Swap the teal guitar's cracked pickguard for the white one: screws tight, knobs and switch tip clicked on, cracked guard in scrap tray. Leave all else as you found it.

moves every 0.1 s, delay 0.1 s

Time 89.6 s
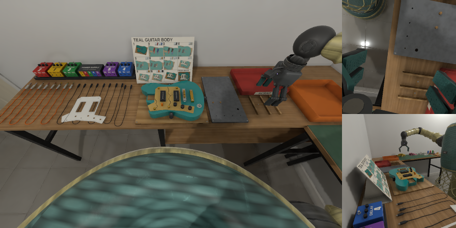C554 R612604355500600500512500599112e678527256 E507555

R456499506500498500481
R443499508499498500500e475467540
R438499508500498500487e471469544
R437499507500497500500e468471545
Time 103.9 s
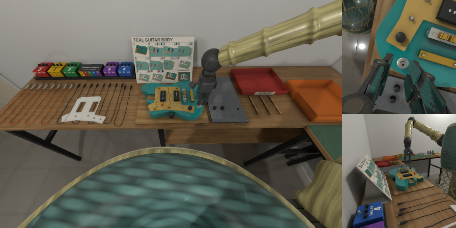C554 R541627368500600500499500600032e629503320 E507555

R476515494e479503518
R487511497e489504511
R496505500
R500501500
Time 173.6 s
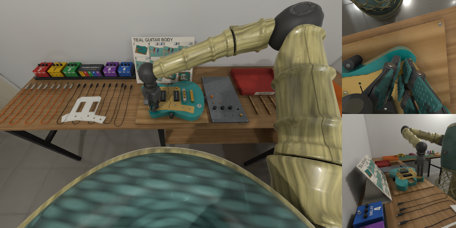C554 R478639364499600500409499542008e590538357 E507555

R500499500500450499500e503510502
R500499500500450500500
R500499500500450500500e503508501
R500499500500450500500e505509501
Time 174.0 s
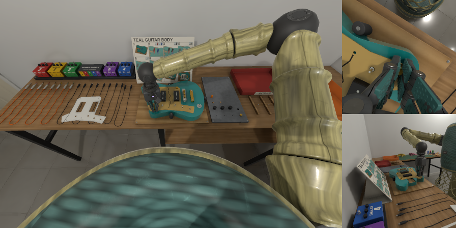C554 R478639364500600500406499467008e591541358 E507555

R500499500500450500500e503509501
R500499500500450500500e503508501
R500499500500452500500e502507501
R500499500500469500500
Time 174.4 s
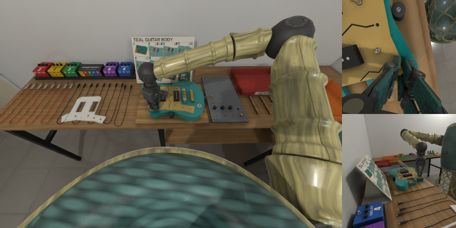C554 R478639364499600500455499411008e593545358 E507555

R500499500500489500500
hold
hold
R500499500500500500511
hold
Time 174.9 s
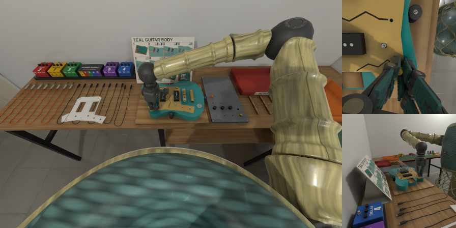C554 R478639364499600500472499404008e593546358 E507555

hold
hold
R499501500500510500500e500499500
R500500500500530500500e497498500
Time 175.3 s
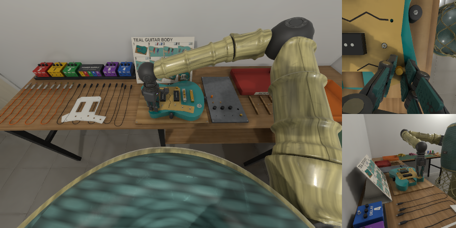C554 R478639364499600500472499404019e593546358 E507555

R500500499500545500500e498494499
R500500499500549500500e497492499
R500499500500550500500e497492499
R499499500500550500500
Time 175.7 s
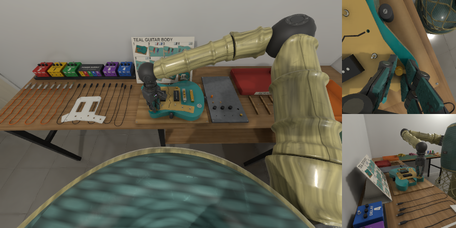C554 R478639364499600500423499436019e592544358 E507555

R499500499500550500500e496491499
R500500500500550500500
R500500500500550500500e497490498
R500499500500550500500e497492498
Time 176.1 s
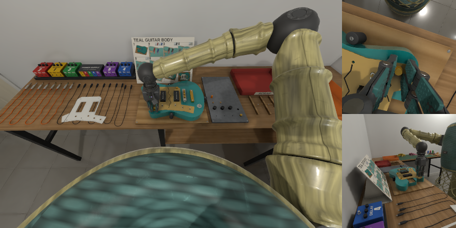C554 R478639364500600500400500507019e590540357 E507555

R500500500500550500500e497491498
R500499500500550500500e496489498
R500499500500550500500e496489498
R500500500500550500500
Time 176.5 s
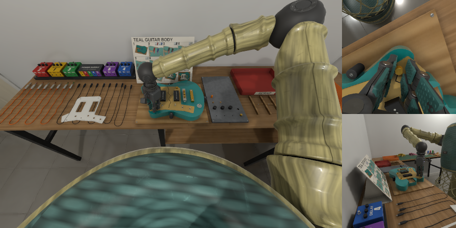C554 R478639364500600500433500575019e589535356 E507555

R500500499500550500500e494487497
R499499499500550500500e495488497
R500500500500550500500e494488497
R500500500500550500500e493485496
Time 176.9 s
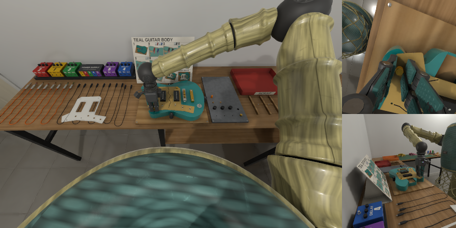C554 R478639364500600500504500600019e586530355 E507555

R500500500500550500500e492486496
R500499500500551500500e492485496
R499499500500552500500e490483495
R500500500500552500500e489482494
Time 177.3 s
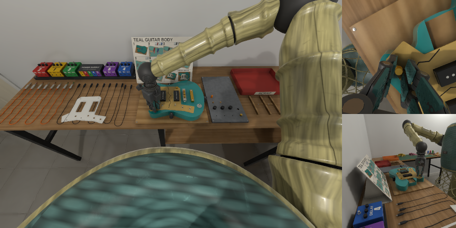C554 R478639364500600500573501568019e583523353 E507555

R500500500500553500500e489482494
R500500499500552500500e487481493
R500500499500552500500e486480492
R500499500500552500500e485479491
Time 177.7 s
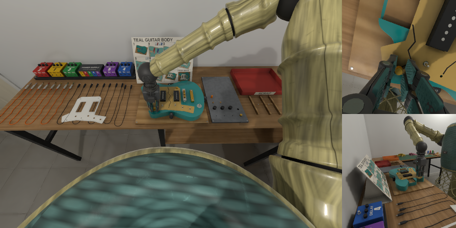C554 R478639364500600500600500495019e577515351 E507555

R499499500500553500500e482478491
R499500500500553500500e480478490
R500500500500553500500e478476488
R500499500500549500481e479478487
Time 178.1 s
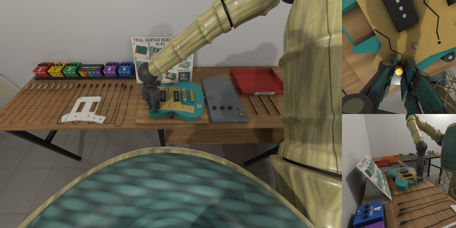C554 R477639364500600500566500424019e569505347 E507555

R500499500500528500500
R500500500500502500500
R500500499500474500500e513512507
R500500499500454500500e523522513
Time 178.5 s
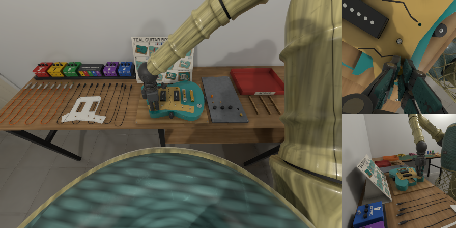C554 R478639364500600499529500404008e564500343 E507555

R500500500500447500500e524526514
R500500500500446500500
R500500500500447500500e520523510
R500500500500447500500e519524510
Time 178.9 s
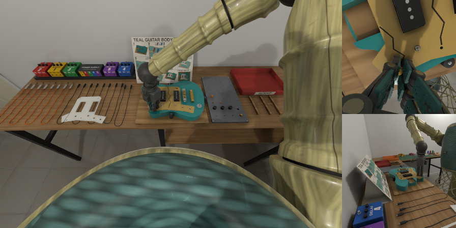C554 R478639364500600500586500450008e573509348 E507555

R500500500500447500500e517522509
R500500500500448500500e514521508
R500500500500448500500e513519506
R500500500500448500500e511518505
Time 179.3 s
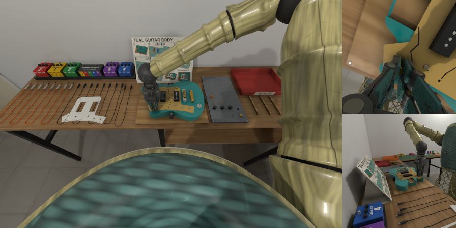C554 R478639364500600500596500527007e580519352 E507555

R500500500500448500500e510518505
R500500500500449500500e509517505
R500500500500449499500e507516505
R500500500500450499500
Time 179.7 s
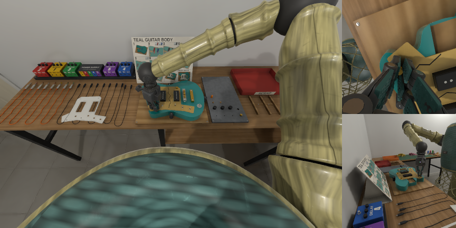C554 R478639364499600500548500588007e585526354 E507555

R500500500500450500500e506513503
R500500500500450500500e507515503
R500500500500450499500e505514503
R500500500500450499500
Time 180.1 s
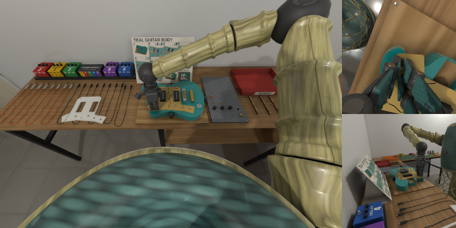C554 R478639364499600500473500596007e588533356 E507555

R500500500500450500500e504510502
R500500500500450500500e505513503
R500500500500450500500e504511502
R500500500500450500500e502511502
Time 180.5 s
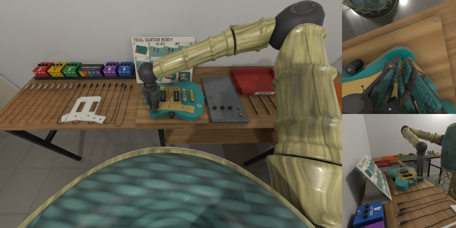C554 R478639364499600500414500551007e590538357 E507555

R500500500500450499500e503510502
R500500500500450499500e503509502
R500500500500450500500e504508501
R500500500500450500500e503508501
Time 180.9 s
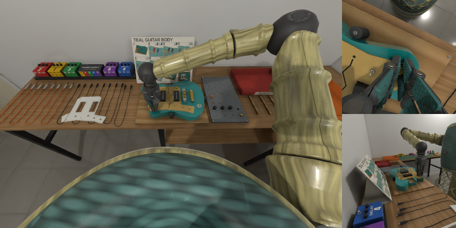C554 R478639364500600500403499477007e592542358 E507555

R500500500500449500500e502508501
R500500500500450500500e502508501
R500500500501452500500e502507501
R500500500501469500500
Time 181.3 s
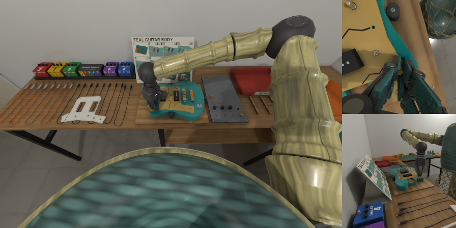C554 R478639364499600499447499415007e593545358 E507555

R500500500500489500500
R500500500500498500500
hold
R500500500500500500511
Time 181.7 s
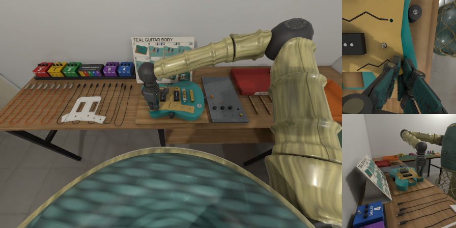C554 R478639364499600500472499404007e593547358 E507555

hold
hold
hold
R500499500500503500500
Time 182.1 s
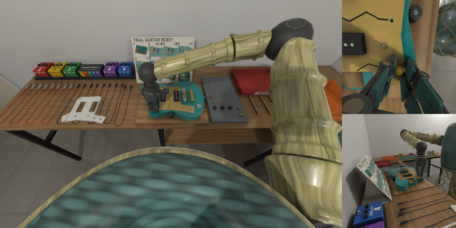C554 R478639364499600500472499404019e593547358 E507555

R500499500500520500500e498499500
R499500499500539500500e497497500
R499500499500549500500e498492499
R500500500500551500500e496492499
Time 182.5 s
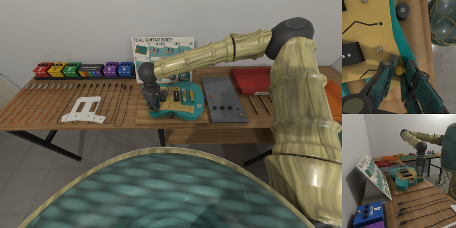C554 R478639364499600500444499417018e593546358 E507555

R500499500500551500500
R500500500500551500500e495492499
R500500500500550500500
R500500500500550500500e498490498
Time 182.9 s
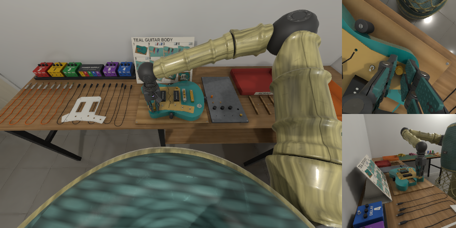C554 R478639364500600500402499481019e591542358 E507555

R500499500500551500500e497490498
R499500499500551500500e496492499
R499499500500551500500
R500500500500550500500e496489498
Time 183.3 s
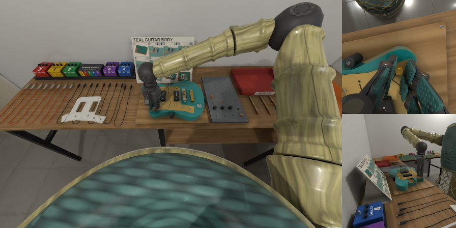C554 R478639364499600500416500555019e590537357 E507555

R500499500500551500500e496491498
R500500499500551500500
R500500500500551500500e494487497
R499499500500551500500e495489497
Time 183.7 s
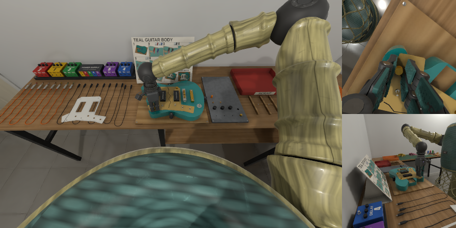C554 R478639364500600500479500598019e587532356 E507555

R500500500500550500500e494487497
R500500500500550500500e493485496
R500500499500551500500e492485496
R500499500500551500500e492484495
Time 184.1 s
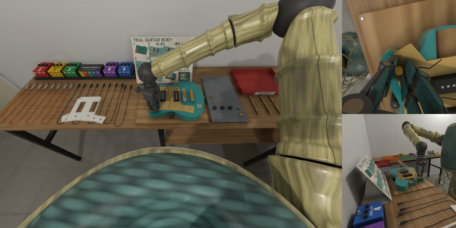C554 R477639364500600500553501585019e584526354 E507555

R500499500500551500500e491483495
R500500500500548500481
R499500500500530500500e494490497
R499500500500507500500
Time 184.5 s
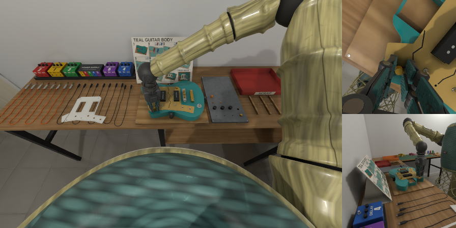C554 R478639364500600500597500524016e580519352 E507555

R500500500500481500500
R500499500500460500500e510514504
R500499500500451500500e513519506
R500499500500449500500e511517505
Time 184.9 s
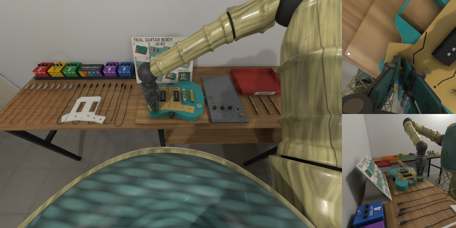C554 R478639364500600500590500544008e581521353 E507555

R500499500500449500500e510515504
R500499500500449500500e509516504
R500499500500449500500e508515504
R500498500500449500500e507514503
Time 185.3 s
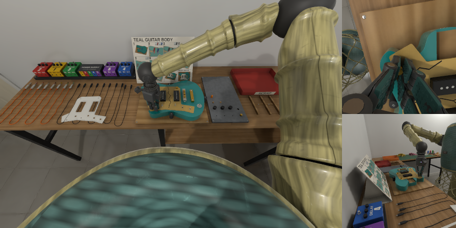C554 R478639364500600500532500595008e586528355 E507555

R500498500500449500500e506511502
R500498500500450500500e506511502
R500498500500450500500e505513503
R500498500500449500500e505511502
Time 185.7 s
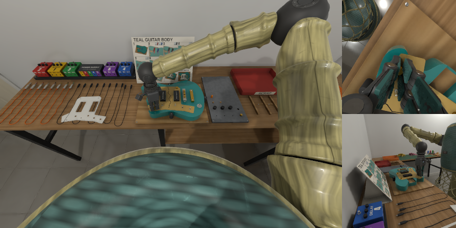C554 R478639364499600500457500590008e589534356 E507555

R500498500500449500500e503511502
R500498500500449499500e504510502
R500498500500450500500e502510502
R500499499500450500500e504509501
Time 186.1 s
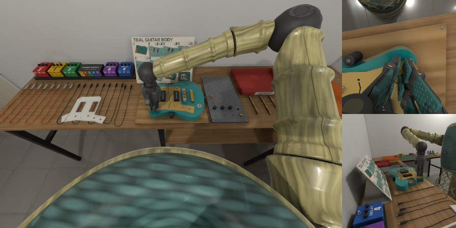C554 R478638364500600500406500534008e591539357 E507555

R500500499500449500500e503509501
R499500500500449500500e502510502
R499499500500449500500e501510502
R500500500500449500500
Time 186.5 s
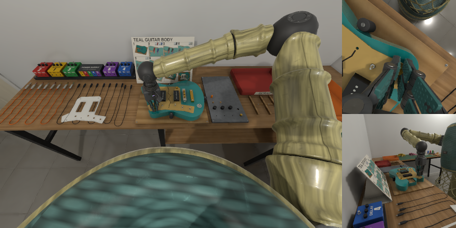C554 R478638364499600500409499458008e592543358 E507555

R500500499500449500500e502508501
R500499499500453500500
R500500500500471500500e500506501
hold
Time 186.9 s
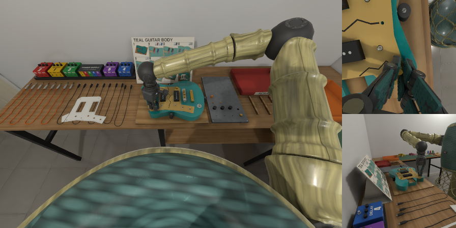C554 R478638364499600500463499407008e593546358 E507555

R500500500500499500500
hold
R500499500
R500494500
R502488500500502500500
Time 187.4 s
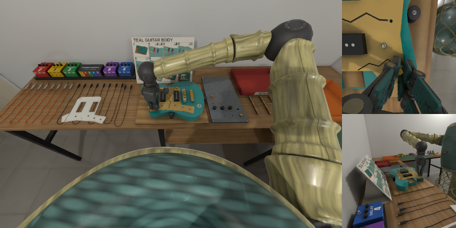C554 R478638364499600500471499404008e593547358 E507555

R513479499500511500500
R528473499500522500500e528483486
R543479499500533500500e542485480
R554491498500541500500e549486475
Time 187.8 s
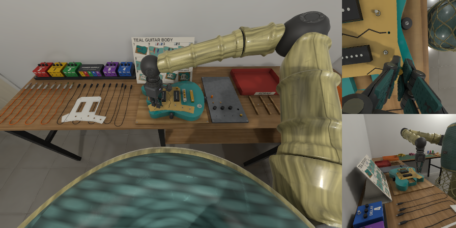C554 R484630364499600500455500411008e601541355 E507555

R559497498499545500500e551491472
R559499499499546500500e552493469
R560500499499547499500e550494467
R560500499500547499500e549495464
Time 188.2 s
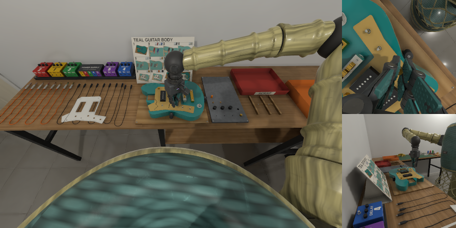C554 R509627364498600500409499458008e623537342 E507555

R560500498500546499500e546497462
R560500498499546499500e546500459
R560500499499547499500e544501457
R559500498500547499500e541503456
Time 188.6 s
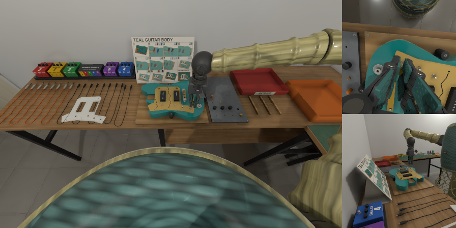C554 R535627363499600500404499528008e645536325 E507555

R559499498500547499500e539505454
R560500499500547499500e537507453
R560501499500546499500e533509453
R558503499499545499500e529511455
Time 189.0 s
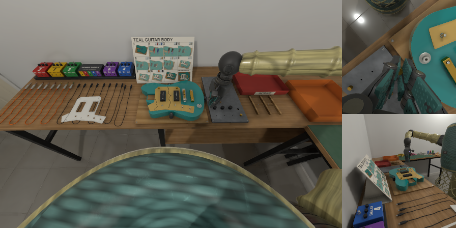C554 R562627363499600500447499585008e663539304 E507555

R552509499499541499500e524513461
R543517500500534499500e518514470
R531525501500524499500e512515482
R520530500500516499500
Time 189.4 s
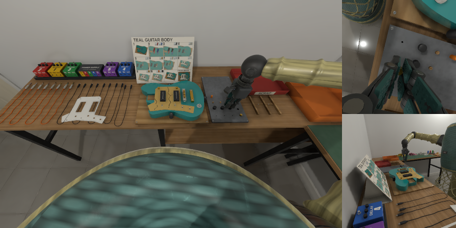C554 R585631362499600500505500600008e674545287 E507555

R510531500500508499500
R504527500500503499500
R501516500501501500500
R499506500
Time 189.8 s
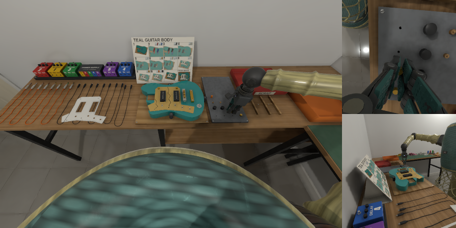C554 R591644362500600499521501598008e675549286 E507555

R499500500500500500500
hold
hold
hold
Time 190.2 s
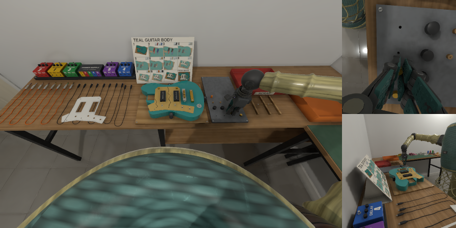C554 R591646362499600500521501598008e676550286 E507555

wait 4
R499500500
hold
hold
hold
R507501499
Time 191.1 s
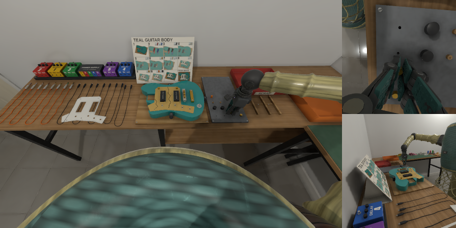C554 R590646362499600500521501598008e675550286 E507555

R514504498e506507488
R514506497e506509488
R510507498
R505507499
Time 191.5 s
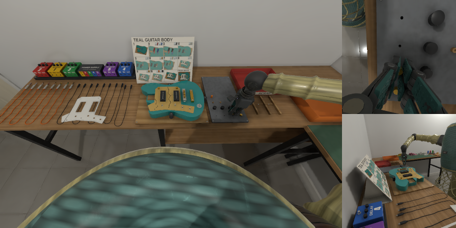C554 R595647361499600500521500598008e677552282 E507555

R500506500
R499506500
R499507500
hold
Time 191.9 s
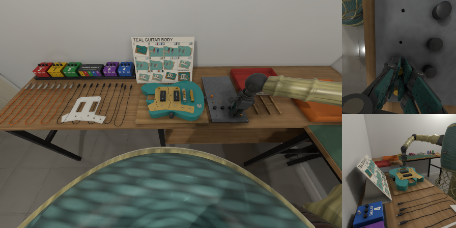C554 R597650361500600500521500598008e678553282 E507555

hold
hold
R499500499500500500510
R499500499500500500509
